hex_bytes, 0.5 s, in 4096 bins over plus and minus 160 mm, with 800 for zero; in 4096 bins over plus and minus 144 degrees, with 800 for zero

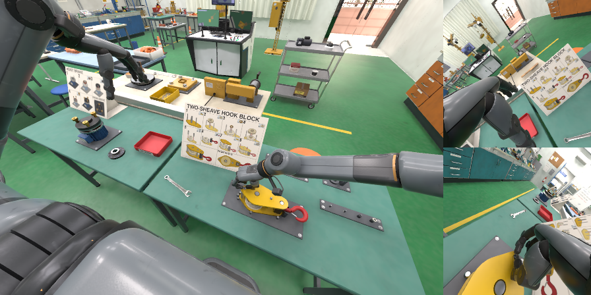R 93 568 299, 1 100 -1, -95 1 30, 1, tips 16 33 107, 25 57 108, 6 43 70, -13 41 61. L -273 193 425, 0 100 0, -40 0 -92, 96, tips 17 13 122, 29 -106 123, 6 -107 125, -18 -107 121. Base. Camera 1439, 0 73 68, 100 0 0

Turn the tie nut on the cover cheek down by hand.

7F77D58027FD80598AFFF8008008008008008008008017D77FF80D7D3800800800800800800000800800800800800800800800800800800800800800800
